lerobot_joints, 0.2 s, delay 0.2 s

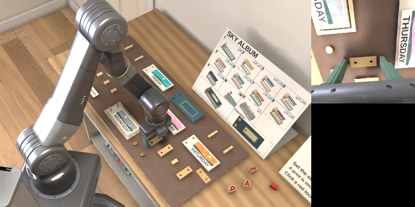R joints 45 43 111 0 26 90, 278 -310 35, 0 0 -100, 71 -71 0, 72. Torso joints 473. Base. Camera -429 -420 1208, 59 9 -80, 15 -99 0
{"j1.pos": 45.0, "j2.pos": 42.7, "j3.pos": 110.7, "j4.pos": 0.1, "j5.pos": 26.4, "j6.pos": 89.9, "grip.pos": 65, "t1.pos": 472.8, "forward.pos": 0.0, "left.pos": 0.0, "turn_left.pos": 0.0}

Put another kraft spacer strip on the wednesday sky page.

{"j1.pos": 45.0, "j2.pos": 42.7, "j3.pos": 110.7, "j4.pos": 0.1, "j5.pos": 26.5, "j6.pos": 89.9, "grip.pos": 48, "t1.pos": 472.8, "forward.pos": 0.1, "left.pos": 0.0, "turn_left.pos": 0.0}
